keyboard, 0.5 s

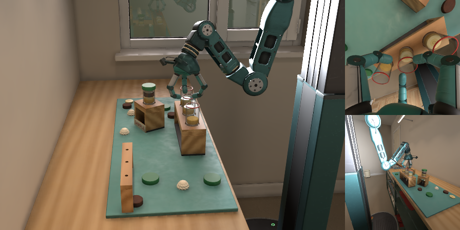R 51 518 1342, 0 100 1, 83 0 56, 49, tips 0 -33 137, 29 17 137, -29 17 137. Base. Camera 703, 0 40 92, 100 0 0

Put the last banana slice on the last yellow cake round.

> a5 r17 w2 e1 j1 z2 thumb 0 -1 1 index 1 1 3 middle -1 1 3
